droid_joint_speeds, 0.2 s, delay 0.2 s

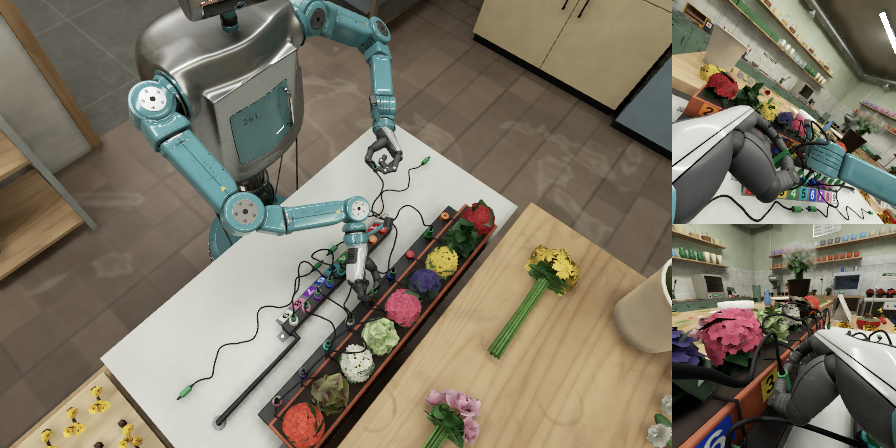R joints 68 6 -87 65 3 -95 157, 650 -121 923, 73 -1 -69, 17 -97 19, 1, tips 19 35 106, 19 58 109, 6 45 62. L joints 18 58 -39 122 53 -4 81, 438 112 1026, 8 -98 -16, -100 -8 -3, 1, tips 18 -35 106, 18 -57 107, 6 -45 63. Torso joints 336. Base. Camera 790 -507 1945, -30 40 -87, 74 67 5

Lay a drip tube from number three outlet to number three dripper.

[-0.04, 0.13, 0.13, 0.17, 0.03, 0.15, 0.11, 1.00, 0.002, 0.005, -0.003, 0.002, -0.005, -0.003, 0.000, 0.000, 0.000, 0.00, 0.00, 0.00, 0.00, 0.00, 0.00, 0.00, 1.00, 0.000, 0.000, 0.000, 0.000, 0.000, 0.000, 0.000, 0.000, 0.000, 0.000, 0.000, 0.000, 0.00]
